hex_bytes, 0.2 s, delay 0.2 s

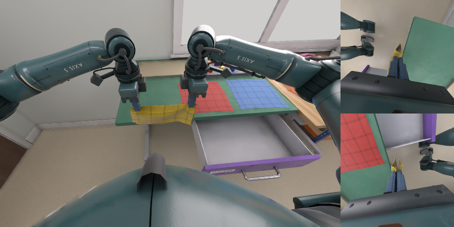R 77 328 339, 0 100 -1, 9 -1 -100, 3. L -119 330 322, 0 100 0, -10 0 100, 3. Base. Head -6 49. Camera 1244, 0 75 66, 100 0 0

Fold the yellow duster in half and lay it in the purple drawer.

800800800800800800F64800800800800800800FEF8006717FB800800
